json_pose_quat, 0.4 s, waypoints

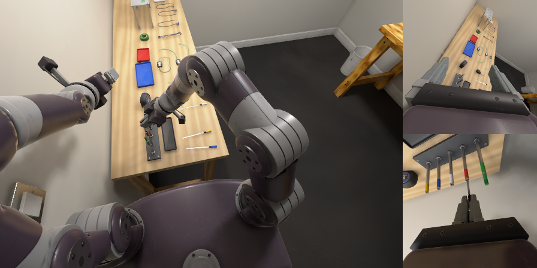R 448 118 198, 12 66 -74, -98 18 1, 8. L 473 195 416, 86 0 -51, 18 -94 29, 94. Camera 6 -13 827, 48 -11 -87, -22 -98 0
{"right": {"position": [0.448, 0.118, 0.198], "rotation": [0.276, -0.595, 0.718, 0.234], "gripper": 0.008}, "left": {"position": [0.473, 0.195, 0.416], "rotation": [0.084, 0.856, 0.152, 0.487], "gripper": 0.094}}

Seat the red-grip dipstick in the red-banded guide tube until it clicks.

{"right": {"position": [0.447, 0.117, 0.152], "rotation": [0.278, -0.596, 0.717, 0.231], "gripper": 0.005}, "left": {"rotation": [0.083, 0.856, 0.151, 0.487]}}
